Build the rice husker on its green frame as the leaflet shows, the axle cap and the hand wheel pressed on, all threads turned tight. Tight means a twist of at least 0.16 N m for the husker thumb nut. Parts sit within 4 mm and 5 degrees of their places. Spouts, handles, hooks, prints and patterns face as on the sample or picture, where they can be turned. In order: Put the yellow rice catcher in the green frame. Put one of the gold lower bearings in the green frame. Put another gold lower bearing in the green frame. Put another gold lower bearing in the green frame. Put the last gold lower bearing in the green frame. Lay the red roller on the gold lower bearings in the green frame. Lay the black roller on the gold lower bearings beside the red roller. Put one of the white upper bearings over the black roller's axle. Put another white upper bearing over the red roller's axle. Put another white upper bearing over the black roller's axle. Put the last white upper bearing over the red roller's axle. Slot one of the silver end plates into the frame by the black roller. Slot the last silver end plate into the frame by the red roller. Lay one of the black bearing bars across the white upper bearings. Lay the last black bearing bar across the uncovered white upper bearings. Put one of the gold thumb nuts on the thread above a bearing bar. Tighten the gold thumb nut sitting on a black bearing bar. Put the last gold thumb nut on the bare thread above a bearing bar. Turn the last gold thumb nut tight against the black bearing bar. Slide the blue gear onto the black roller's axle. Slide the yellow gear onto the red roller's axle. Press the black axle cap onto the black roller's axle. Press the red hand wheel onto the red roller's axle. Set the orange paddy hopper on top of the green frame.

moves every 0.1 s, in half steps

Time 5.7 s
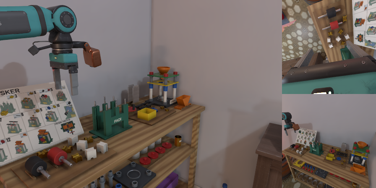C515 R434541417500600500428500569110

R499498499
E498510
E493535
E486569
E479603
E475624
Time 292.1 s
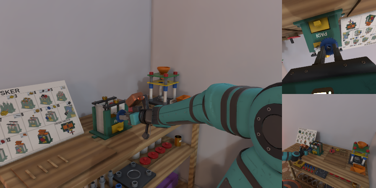C515 R478585472427524563435500424025

R489496509
R491496508501500502500
R492498507
R494498505
R495498504
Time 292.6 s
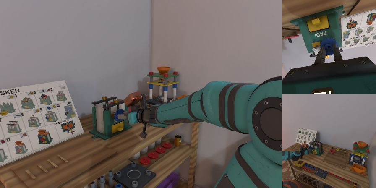C515 R475585474426523564435500424025

hold
hold
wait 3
R503498497
hold
hold
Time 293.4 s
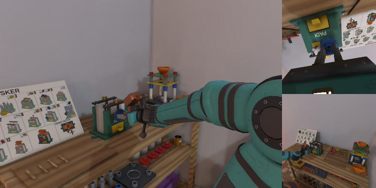C515 R475585474426523564435500424025

hold
R492498507
R483498514
R476498521
R474498522
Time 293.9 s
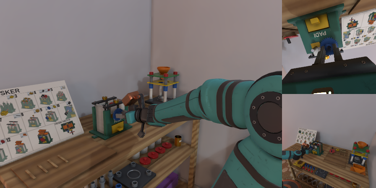C515 R473585476426523564435500424025

R479498518
R485498513
R492496507
hold
hold
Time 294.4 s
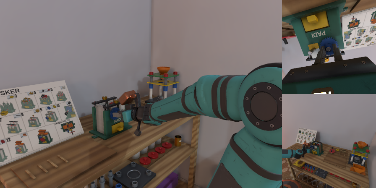C515 R469585479426523564435500424025

R502498499
hold
R502498499500500500510
hold
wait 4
R515494487
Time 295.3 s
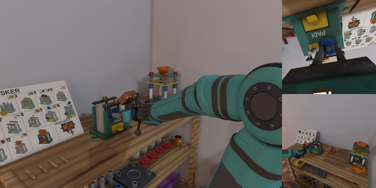C515 R469585479426523563435500424035

R530488474
R544480465502502499500
R545474467504504499500
R539468484506514498500
R531462502509524495511
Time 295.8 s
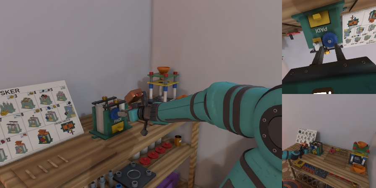C515 R478580473430522567431503427035

R523452522507532493500
R521450535506536492500
R522448544501538490500
R520454545497538487500
R515464538497530490500
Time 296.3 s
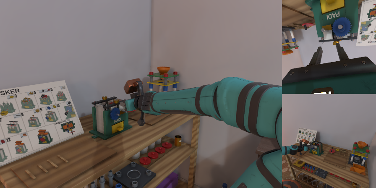C515 R482570481452526584415510449046

R509478527497520493500
R507486520498512496500
R508484518498510499500
R508486515496508498500
R505490512495508497500
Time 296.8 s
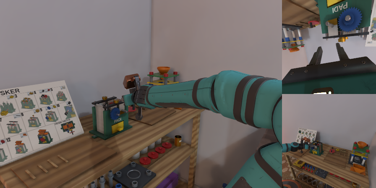C515 R483567486461528588410511457046

R504490511494506495500
R505488513494508495500
R508484530490514493500
R511482549484522491500
R510482568479526489500
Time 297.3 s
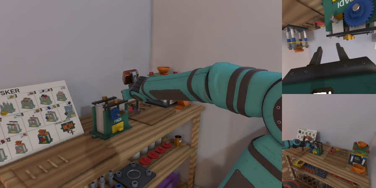C515 R485564493472537589407513466046

R510486575475528488500
R508492579472526488500
R506496581471526487500
R506504585470524488500
R504510587468522488500
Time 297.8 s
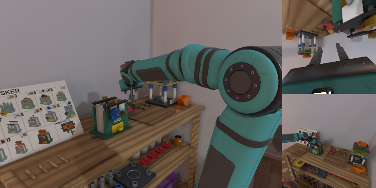C515 R486564511494558581403516481046

R502516590466522489500
R497522595463520489500
R494530598461518490500
R492536600461516493500
R492540600459514493500
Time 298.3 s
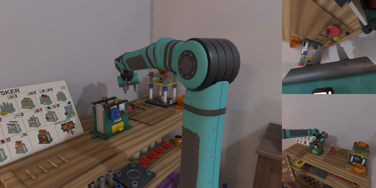C515 R485570533509579560402519490046

R489544599458512495500
R486550599456510498500
R484554599456508500500
R482556599456506502500
R479558598455502504500
